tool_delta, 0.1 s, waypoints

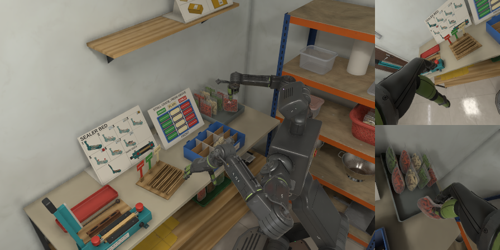R 236 1162 1829, -1 100 -1, 4 1 100, 2, tips 15 37 125, 21 55 125, 5 54 125, -10 40 66, -21 39 59. L 24 1017 984, 0 100 0, 88 0 -48, 96, tips 15 12 123, 21 -106 124, 4 -106 125, -13 -107 122, -28 -104 102. Base. Camera 1361, -2 60 80, 100 4 0

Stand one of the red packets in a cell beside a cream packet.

R502470493500500482498t500503499i500498499m500498499r500500499l499501499 L500501500 B500499500
